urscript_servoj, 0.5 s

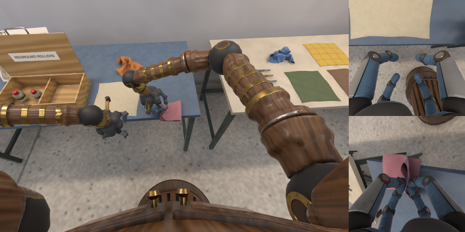R joints 0 81 -113 79 81 -93 37, 623 29 33, 0 -47 -88, 71 62 -33, 5, tips 0 -14 174, 10 3 173, -1 11 173, -11 -5 174. L joints 65 90 -128 138 -142 64 43, 502 277 59, 34 0 -94, 66 -71 24, 70, tips 0 45 179, 45 0 179, 0 -45 179, -44 0 179. Torso joints 365. Base. Camera 105 -1 794, 51 -4 -86, -7 -100 0
servoj([0.0052, 1.4156, -1.9713, 1.3702, 1.4151, -1.6311, 0.6498]) # right
rq_move(248) # right
set_thumb([0.000, -0.014, 0.174]) # right
set_index([0.010, 0.003, 0.173]) # right
set_middle([-0.001, 0.011, 0.173]) # right
set_ring([-0.011, -0.005, 0.174]) # right
servoj([1.1331, 1.5631, -2.2290, 2.4033, -2.4769, 1.1137, 0.7570]) # left
rq_move(164) # left
set_thumb([0.000, 0.045, 0.179]) # left
set_index([0.045, 0.000, 0.179]) # left
set_middle([0.000, -0.045, 0.179]) # left
set_ring([-0.044, 0.000, 0.179]) # left
set_torso([0.365])
set_base([0.000, 0.000, 0.0000])

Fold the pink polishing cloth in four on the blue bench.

servoj([0.0010, 1.4163, -1.9673, 1.3668, 1.4167, -1.6347, 0.6494]) # right
rq_move(255) # right
set_thumb([0.000, -0.017, 0.175]) # right
set_index([0.013, 0.000, 0.174]) # right
set_middle([0.000, 0.014, 0.174]) # right
set_ring([-0.013, -0.001, 0.174]) # right
